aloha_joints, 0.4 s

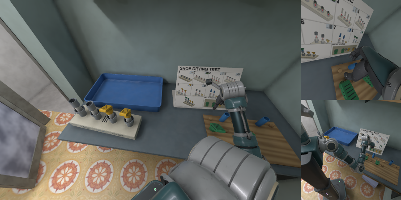R joints -29 33 63 117 20 -98 47, 200 -619 970, 2 2 -100, 7 -100 -2, 54, tips 15 13 124, 24 81 125, 6 81 125, -10 40 66, -21 39 59. Torso joints 756. Base. Head -37 48. Camera 113 -53 1475, 53 -40 -75, -60 -80 0
[-0.499, 0.580, 1.099, 2.048, 0.344, -1.708, 0.825, 0.56, 0.015, 0.013, 0.124, 0.024, 0.081, 0.125, 0.006, 0.081, 0.125, -0.010, 0.040, 0.066, -0.021, 0.039, 0.059, 0.756, 0.000, 0.000, 0.000, -0.644, 0.840]

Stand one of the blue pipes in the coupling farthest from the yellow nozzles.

[-0.555, 0.529, 1.222, 1.919, 0.346, -1.579, 0.733, 0.56, 0.015, 0.012, 0.124, 0.024, 0.081, 0.125, 0.006, 0.081, 0.125, -0.010, 0.040, 0.066, -0.022, 0.039, 0.059, 0.757, 0.000, 0.000, 0.000, -0.644, 0.840]
